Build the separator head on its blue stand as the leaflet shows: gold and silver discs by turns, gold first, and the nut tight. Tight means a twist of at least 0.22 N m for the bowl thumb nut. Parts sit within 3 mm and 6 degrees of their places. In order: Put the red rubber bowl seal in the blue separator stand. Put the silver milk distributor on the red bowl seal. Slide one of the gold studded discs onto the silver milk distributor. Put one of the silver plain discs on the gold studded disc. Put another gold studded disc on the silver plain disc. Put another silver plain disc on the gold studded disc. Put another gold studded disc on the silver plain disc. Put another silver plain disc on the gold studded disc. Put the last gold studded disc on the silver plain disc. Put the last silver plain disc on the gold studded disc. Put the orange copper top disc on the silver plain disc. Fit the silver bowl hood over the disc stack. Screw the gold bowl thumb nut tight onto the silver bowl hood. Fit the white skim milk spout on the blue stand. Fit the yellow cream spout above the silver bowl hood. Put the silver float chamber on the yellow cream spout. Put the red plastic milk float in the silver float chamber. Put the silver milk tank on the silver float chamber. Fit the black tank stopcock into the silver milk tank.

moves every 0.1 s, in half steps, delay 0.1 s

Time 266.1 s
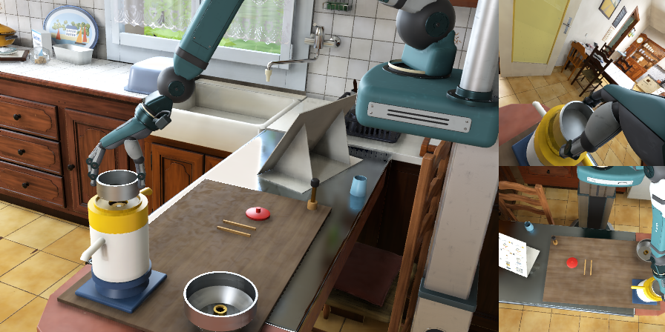C523 R437620502499599486400500505082t516500625i521597626m504597625e516495519

hold
hold
R502510499
R504520499
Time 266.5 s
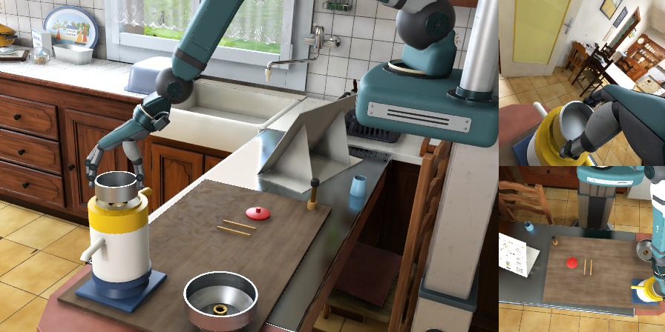C523 R437620501500599486400500504082t516500625i521597626m504597625e515496518

R504526501
R503520501
R500510500
R500504500
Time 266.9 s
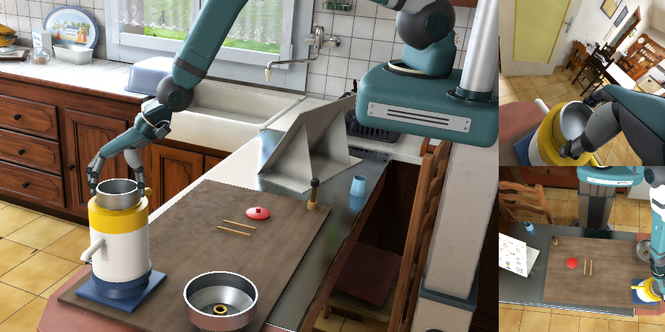C523 R437624501500599486400500504082t516500625i521597626m504597625e514499518

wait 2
Rt500509501i499496501m500496501
Rt500503500i500499500m500499500
Rt500499500i500501500m500501500
Rt500497500i500503500m500503500
